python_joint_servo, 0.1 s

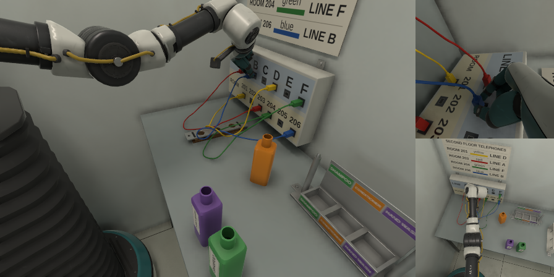R joints 64 2 42 32 -64 -91, 761 -191 196, 59 -17 -79, 29 96 1, 3, tips 17 34 124, 16 58 125, 6 45 63, -10 43 56, -22 42 51. Torso joints 405. Base. Camera 196 -625 442, 52 61 -60, 75 -66 -2
arm.servo_j([1.121, 0.042, 0.725, 0.553, -1.112, -1.589])
arm.gripper.move(0.003)
arm.move_thumb(0.017, 0.034, 0.124)
arm.move_index(0.016, 0.058, 0.125)
arm.move_middle(0.006, 0.045, 0.063)
arm.move_ring(-0.010, 0.043, 0.056)
arm.move_little(-0.022, 0.042, 0.051)
torso.move(0.405)
base.move(0.000, 0.000, 0.000)

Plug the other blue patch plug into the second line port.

arm.servo_j([1.160, 0.051, 0.648, 0.568, -1.073, -1.621])
arm.gripper.move(0.000)
arm.move_thumb(0.019, 0.068, 0.108)
arm.move_index(0.023, 0.025, 0.107)
